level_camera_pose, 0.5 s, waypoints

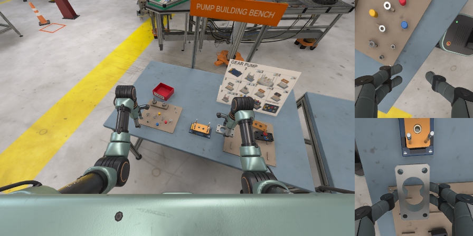R 279 677 364, 0 100 0, 32 0 95, 45, tips 0 -31 145, 12 31 146, -12 31 146. L -225 655 410, -1 100 0, 20 0 -98, 40, tips 0 29 146, 12 -28 147, -12 -28 147. Base. Head 0 56. Camera 777, 0 83 55, 100 0 0
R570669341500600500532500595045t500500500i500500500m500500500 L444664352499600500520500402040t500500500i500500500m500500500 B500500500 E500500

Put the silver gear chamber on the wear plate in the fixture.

R539666356500600500531500595030t500533487i500474492m500474492 E501500
